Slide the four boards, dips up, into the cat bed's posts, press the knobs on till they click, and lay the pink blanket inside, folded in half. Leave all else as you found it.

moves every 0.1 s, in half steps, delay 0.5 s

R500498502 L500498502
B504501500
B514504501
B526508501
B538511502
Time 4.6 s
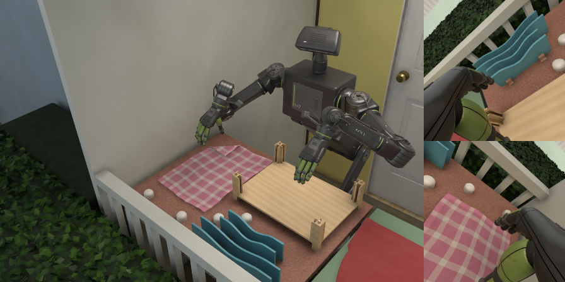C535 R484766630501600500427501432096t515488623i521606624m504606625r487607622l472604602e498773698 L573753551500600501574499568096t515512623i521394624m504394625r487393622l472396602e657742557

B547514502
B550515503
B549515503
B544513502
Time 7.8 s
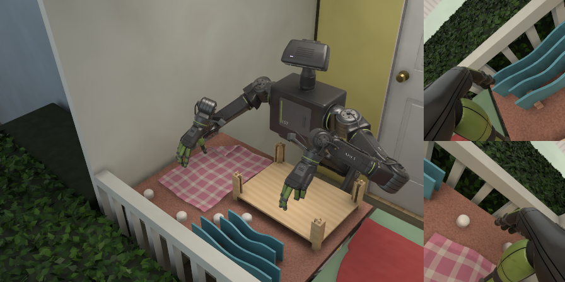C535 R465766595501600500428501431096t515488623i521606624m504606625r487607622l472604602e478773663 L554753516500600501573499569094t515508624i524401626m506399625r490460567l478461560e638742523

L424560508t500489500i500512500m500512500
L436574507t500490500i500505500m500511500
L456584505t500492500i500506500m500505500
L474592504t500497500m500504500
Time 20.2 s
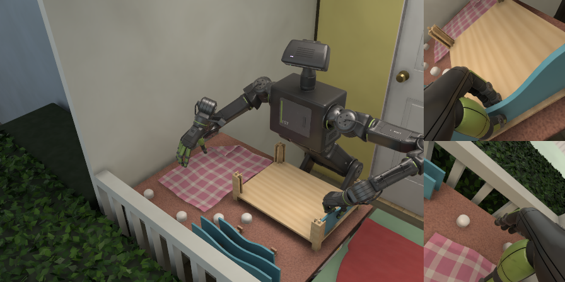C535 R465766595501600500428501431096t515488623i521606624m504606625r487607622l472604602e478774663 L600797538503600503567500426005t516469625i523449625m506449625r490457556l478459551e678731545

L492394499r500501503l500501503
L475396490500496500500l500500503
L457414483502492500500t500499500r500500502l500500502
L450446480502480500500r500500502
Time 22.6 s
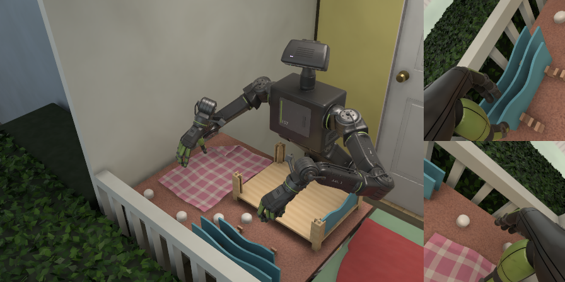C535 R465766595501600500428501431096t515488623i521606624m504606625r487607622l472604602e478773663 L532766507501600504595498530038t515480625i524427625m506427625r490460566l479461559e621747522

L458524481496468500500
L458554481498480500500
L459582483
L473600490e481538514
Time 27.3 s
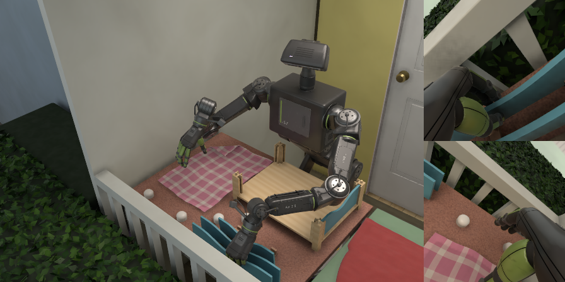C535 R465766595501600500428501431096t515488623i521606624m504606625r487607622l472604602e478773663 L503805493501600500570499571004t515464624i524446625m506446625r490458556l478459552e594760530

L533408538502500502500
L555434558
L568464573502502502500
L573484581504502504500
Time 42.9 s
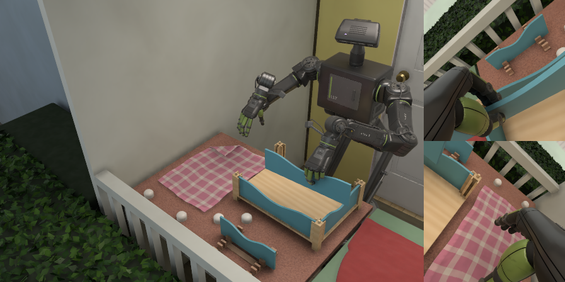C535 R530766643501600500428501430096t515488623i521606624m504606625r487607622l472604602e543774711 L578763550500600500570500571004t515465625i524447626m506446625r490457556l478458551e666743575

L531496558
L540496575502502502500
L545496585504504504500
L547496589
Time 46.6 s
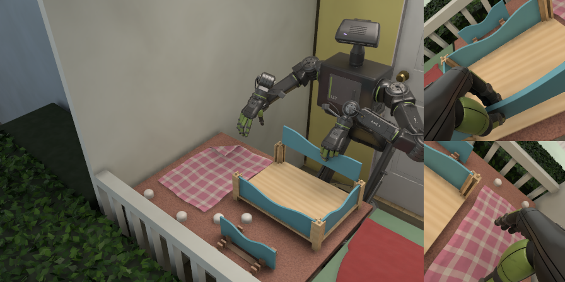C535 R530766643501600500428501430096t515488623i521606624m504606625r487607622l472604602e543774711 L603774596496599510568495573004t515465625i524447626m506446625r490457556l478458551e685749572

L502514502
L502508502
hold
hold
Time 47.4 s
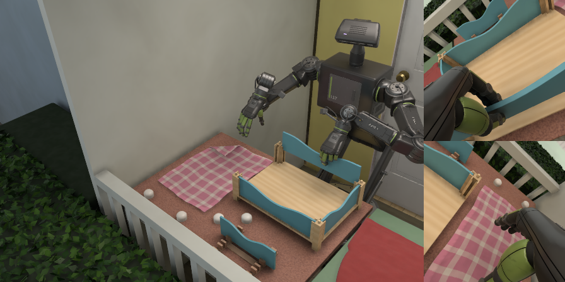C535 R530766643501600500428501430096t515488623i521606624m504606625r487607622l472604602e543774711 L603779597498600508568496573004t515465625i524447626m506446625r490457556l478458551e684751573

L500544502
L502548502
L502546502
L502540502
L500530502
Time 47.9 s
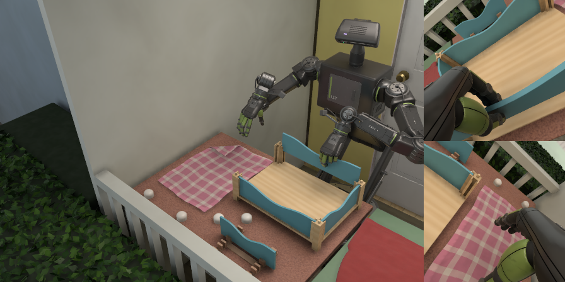C535 R530766643501600500428501430096t515488623i521606624m504606625r487607622l472604602e543773711 L603783596499600509568495573004t515465625i524447626m506446625r490457556l478458551e685753573

L502522500
L502518502
L502510502
hold
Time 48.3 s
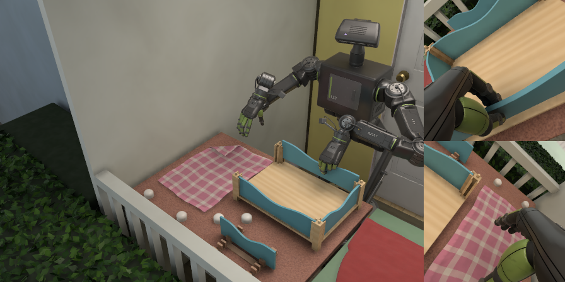C535 R530766643501600500428501430096t515488623i521606624m504606625r487607622l472604602e543774711 L603793597499600509568494573004t515465625i524447626m506446625r490457556l478458551e687758574

hold
Lt502486496i498508497m500503499
L502498502t501495499i499503499m500501500
L502496502t500501500i500499500m500499500
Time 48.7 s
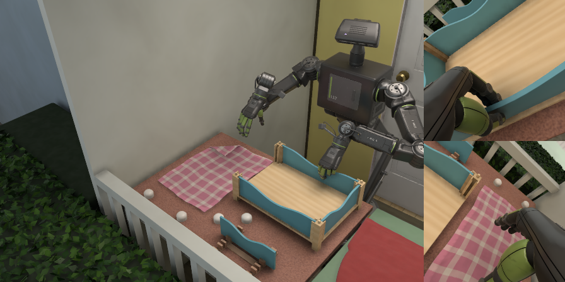C535 R530766643501600500428501430096t515488623i521606624m504606625r487607622l472604602e543774711 L603798597498600509568495573004t515465625i524447626m506446625r490457555l478458551e688760575

L502490502t500503500i500497500m500497500
L500476502t500505500i500495500m500495500
L500458502t501514499i500481500m500485500r500502504l501502504
L500440502t501510499i500484499m500487500r500501504l500501503
L500424502t500505499i500490499r500502507l501502505
L500418502r500500504
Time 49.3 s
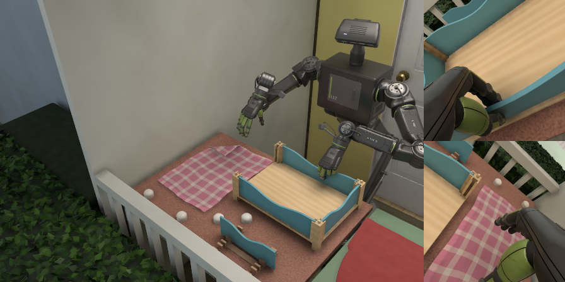C535 R530766643501600500428501430096t515488623i521606624m504606625r487607622l472604602e543774711 L603798597499600509568494573007t514467625i524446626m506445625r490457556l478458551e688759575

L500418502t500499500r500500504l500500502e483456491
L500418500r500500502l500500502
L502424502r500500502
L502438502r500500502l501500502
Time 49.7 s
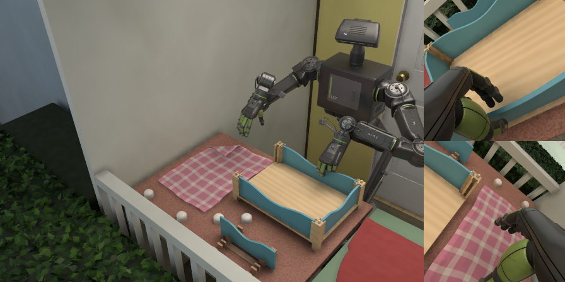C535 R530766643501600500428501430096t515488623i521606624m504606625r487607622l472604602e543774711 L603788597498600509568494573032t515478624i524430626m506431625r490458559l478460554e686755573

L500458502l501500502
L500478502r500501501
hold
hold
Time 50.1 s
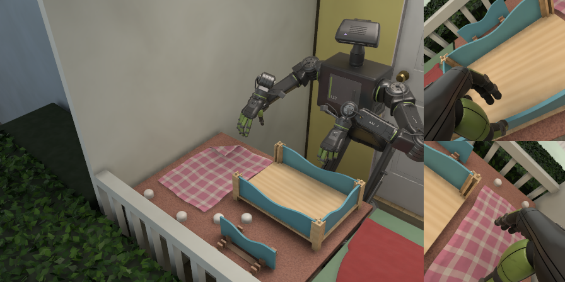C535 R530766643501600500428501430096t515488623i521606624m504606625r487607622l472604602e543774711 L602771596498600509568495573033t515477624i524429625m506430625r490459564l478461557e682746572

hold
B505499500
B513498500
B523497500
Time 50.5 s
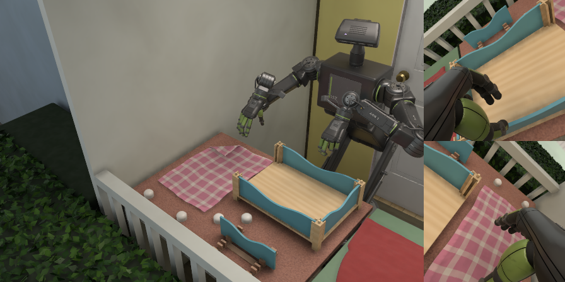C535 R530766643501600500428501430096t515488623i521606624m504606625r487607622l472604602e543774711 L602764596499600509568494573033t515477624i524429625m506430625r490460566l479461559e680743572

B532496500
B539495500
B546494500
B551493500
L500498500 B554492500
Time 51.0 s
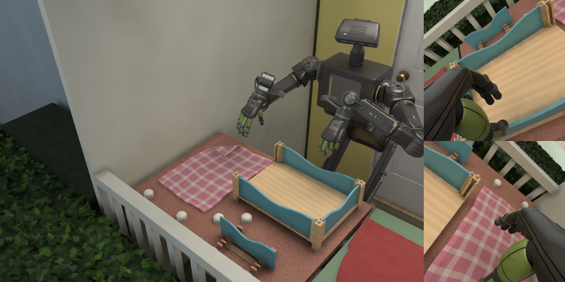C535 R528765642500600500428500430096t515488623i521606624m504606625r487607622l472604602e539774708 L600763595498600509568495573033t515477624i524429625m506430625r490460566l479461559e676743569

B557492500
B557492500
B556492500
B553492500
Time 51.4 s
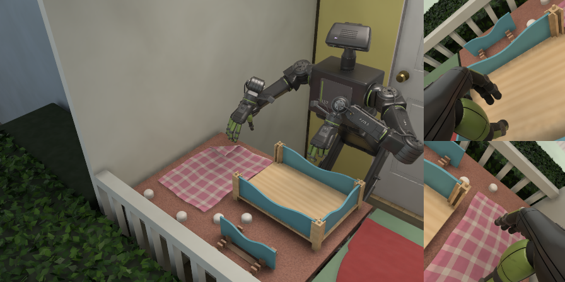C535 R513766631501600500428501430096t515488623i521606624m504606625r487607622l472604602e523774697 L585764584499600509568494573033t515477624i524429625m506430625r490460566l479461559e661743558

B548493500
B543494500
B537495500
B528496500
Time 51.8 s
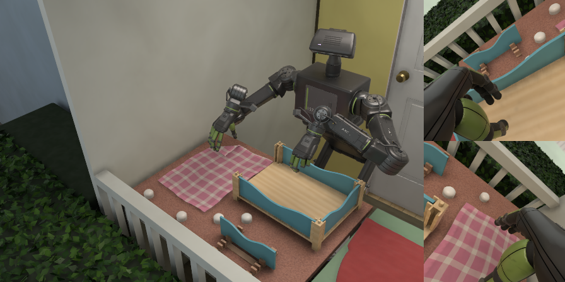C535 R493766616501600500428501430096t515488623i521606624m504606625r487607622l472604602e503774682 L565764569499600509568494573033t515477624i524429625m506430625r490460566l479461559e641743543

B519498500
B509499500
hold
hold
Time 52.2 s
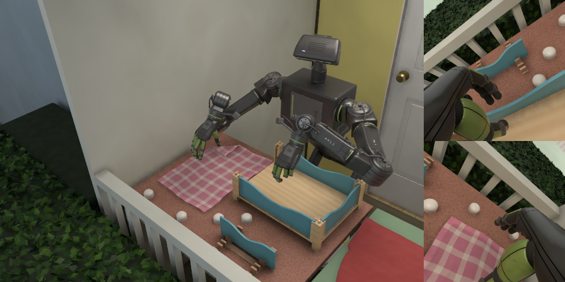C535 R478766605501600500428501430096t515488623i521606624m504606625r487607622l472604602e491774673 L550764558499600509568494573033t515477624i524429625m506430625r490460566l479461559e628743534

hold
hold
hold
hold
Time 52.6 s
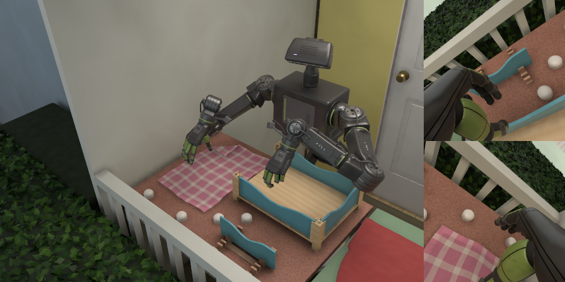C535 R471766600501600500428501430096t515488623i521606624m504606625r487607622l472604602e483774668 L543764553499600509568494573033t515477624i524429625m506430625r490460566l479461559e621743528

hold
hold
hold
L500498500
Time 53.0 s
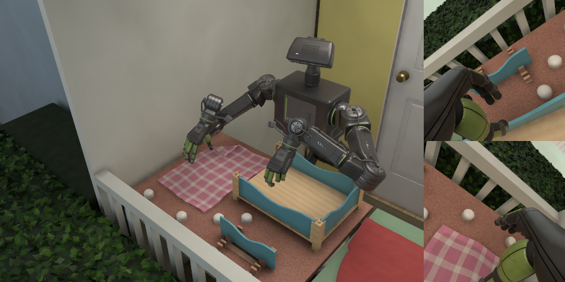C535 R471766600501600500428501430096t515488623i521606624m504606625r487607622l472604602e484774668 L543764553499600509568494573033t515477624i524429625m506430625r490460566l479461559e621743528

L493500489
L484500473498500500500
L470500452496502498500
L459502433496502498500
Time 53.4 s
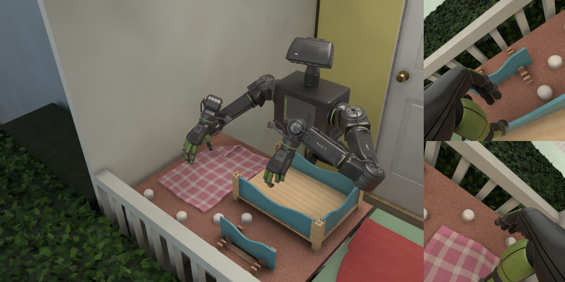C535 R471766600501600500428501430096t515488623i521606624m504606625r487607622l472604602e484774668 L543764553499600509568494573033t515477624i524429625m506430625r490460566l479461559e621743528

L452502422494502500500
L449502418494502500500
L447504414494502500500
L447508414492502499500
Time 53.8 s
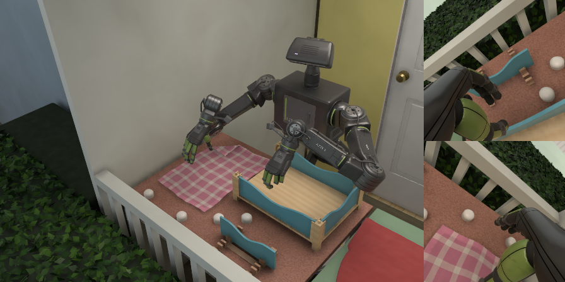C535 R471766600501600500428501430096t515488623i521606624m504606625r487607622l472604602e484774668 L541764549499600508568495573033t515477624i524429625m506430625r490460566l479461559e621743528

L449522418492502499500e468502506
L456542427492502501500e474508506
L470566446
L481586467
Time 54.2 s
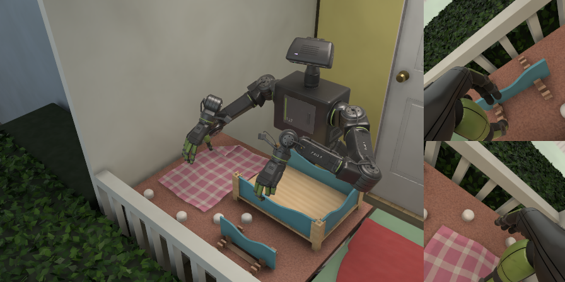C535 R471766600501600500428501430096t515488623i521606624m504606625r487607622l472604602e484774668 L531765534500600505569496572033t515477624i524429625m506430625r490460566l479461559e618744529

L493592487
L500588496
L502566500
L502542502
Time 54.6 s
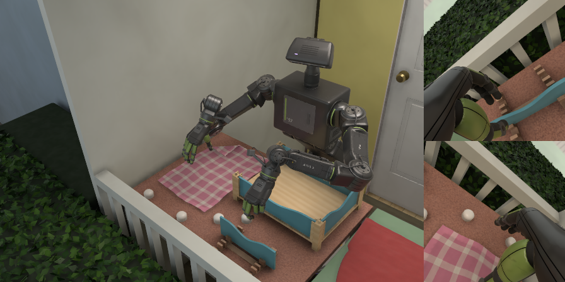C535 R471766600501600500428501430096t515488623i521606624m504606625r487607622l472604602e484774668 L520770516501600501571498571033t515477624i524429625m506430625r490460566l479461559e611744530

L502520502
hold
L500498502
hold
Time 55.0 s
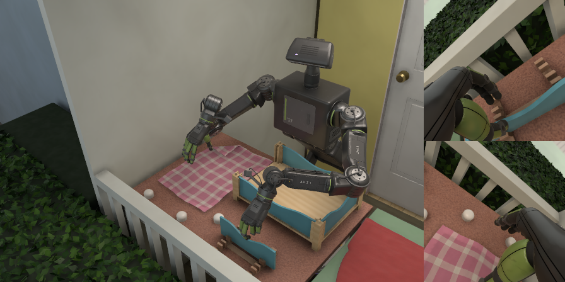C535 R471766600501600500428501430096t515488623i521606624m504606625r487607622l472604602e484774668 L518791511501600500571499571033t515477624i524429625m506430625r490460566l479461559e611755532

L502500504t500495500i500505500m500505500
L504508504
L504520506t500495500i500505500m500505500
L502532506t500496500i500505500m500505500
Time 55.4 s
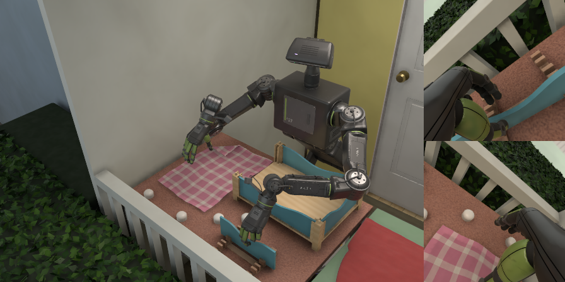C535 R471766600501600500428501430096t515488623i521606624m504606625r487607622l472604602e484774668 L518795511500600500571500571033t515477624i524429625m506430625r490460566l479461559e612756532

L502540504500502500500t500496500i500505500m500505500e500514504
L502538504t500496500i500505500m500505500e502512504
L502526502500500500500t500496500i500505500m500505500e498506502
L502514502t500496500i500505500m500505500e498506502
Lt500496500i500506500m500505500r500500501
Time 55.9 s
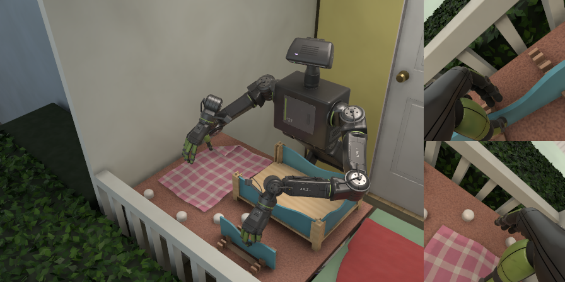C535 R471766600501600500428501430096t515488623i521606624m504606625r487607622l472604602e484774668 L518800512500600500571500571021t515471624i524436625m506436625r490460566l479461559e612758532

Lt500496500i500506500m500505500
Lt500495500i500501500m500500499
Lt500496498i499503498m500503498
Lt501490496i498506497m500505497r500499499l500500498
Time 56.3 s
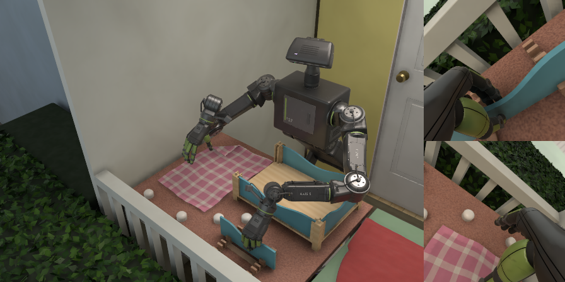C535 R471766600501600500428501430096t515488623i521606624m504606625r487607622l472604602e484774668 L518805512500600500571500570010t515466624i524442626m506442626r490460565l479461559e613760533

Lt501485494i498509496m499508496r500500497
Li498508497r500500497l501500497
Lr500500497
Lt502485495m500506498r500500497l501499498
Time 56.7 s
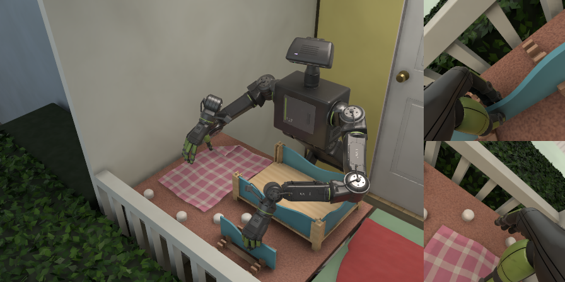C535 R471766600501600500428501430096t515488623i521606624m504606625r487607622l472604602e484774668 L518806512500600500571500570006t515464625i524444626m506444625r490460565l479461559e613760533

Ll500500498
Lr500499497l500500498
hold
Lm500507497r500499497l500499498
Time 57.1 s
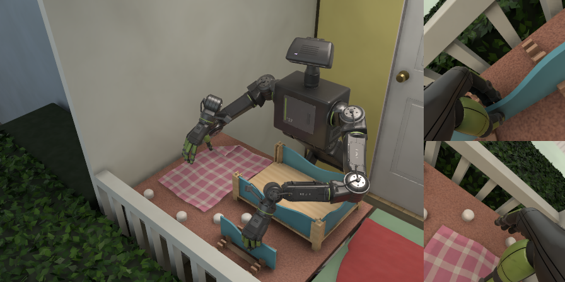C535 R471766600501600500428501430096t515488623i521606624m504606625r487607622l472604602e484774668 L518806512501600500571499570004t515464624i523445625m505445625r490460561l479461556e613760533

L502498502
L502482502
L502460502r500499499l500499498
L502426500t501487495m499506497
L502402502t501490497i499505498m499505498
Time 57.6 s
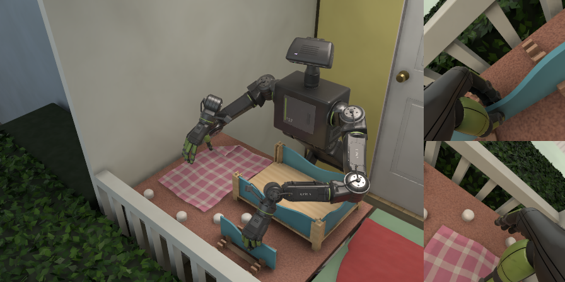C535 R471766600501600500428501430096t515488623i521606624m504606625r487607622l472604602e484774668 L518806512500600500571499570004t515463624i523445625m506445625r490459558l479460553e613760533

L500388502t501489496i499506498r499499499
L498384504t501487496i499507498m500506498e483444493
L501386516t501485495i499508497m500507497
L504396532500502500500
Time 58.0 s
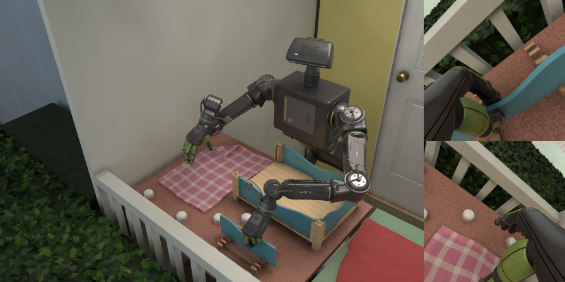C535 R471766600501600500428501430096t515488623i521606624m504606625r487607622l472604602e484774668 L518798512501600500571499570004t515463624i523445625m507445625r490458556l478459551e613757532

L508424546500514500500
L508454552500528500500
L509478560502536500500
L509488567502538500500
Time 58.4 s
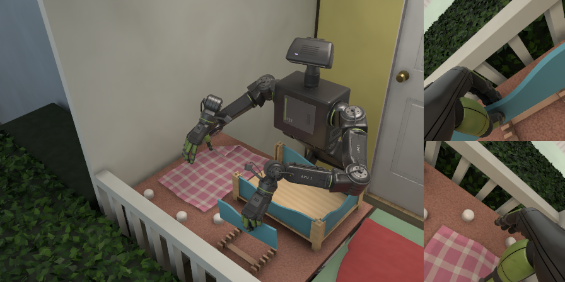C535 R471766600501600500428501430096t515488623i521606624m504606625r487607622l472604602e484774668 L518775513501600500571499570004t515463624i524445626m507445625r490457556l478459551e610746530

L512494577502538500500
L513496583502538500500
L511496585502540500500e504504500
L511496587500540500500e502502500
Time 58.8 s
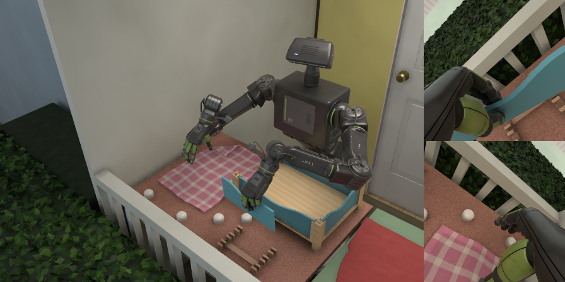C535 R471766600501600500428501430096t515488623i521606624m504606625r487607622l472604602e484774668 L520763524501600500582499557004t515464624i524445625m507445625r489457556l478459551e611742530

L513498587500540500500e500504500
L513498585502538500500
L511496585502538500500
L511496587502540500500
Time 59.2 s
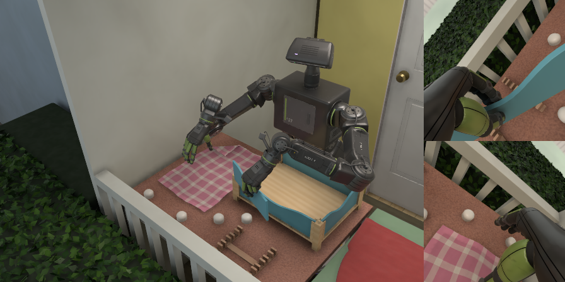C535 R471766600501600500428501430096t515488623i521606624m504606625r487607622l472604602e484774668 L522763541501600501595499531004t515464624i524445625m507445625r489457556l478459551e613744530

L513496585502540500500
L513496587502540500500
L513496585502538500500
L513498587502538500500
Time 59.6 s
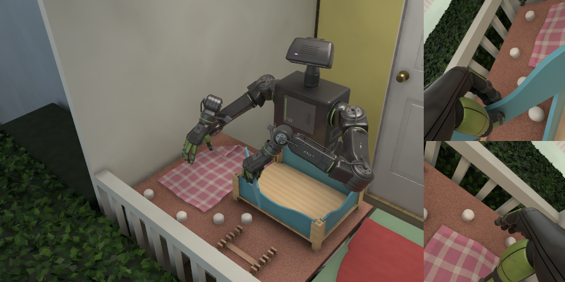C535 R471766600501600500428501430096t515488623i521606624m504606625r487607622l472604602e484774668 L524763559501600500600499502004t515464624i524445625m507445625r489457556l478459551e611745530

L511498587502540500500
L511496585502540500500
L513496587502540500500
L513496585500538500500
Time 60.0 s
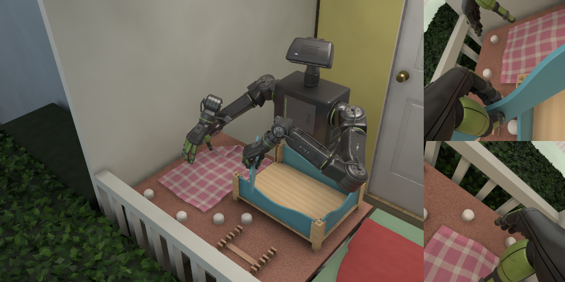C535 R471766600501600500428501430096t515488623i521606624m504606625r487607622l472604602e484774668 L527762578501600501596499473004t515464624i524445625m507445625r489457556l478459551e606746532

L512498577500536502500
L511500565502534502500
L508510546502522500500
L506520524
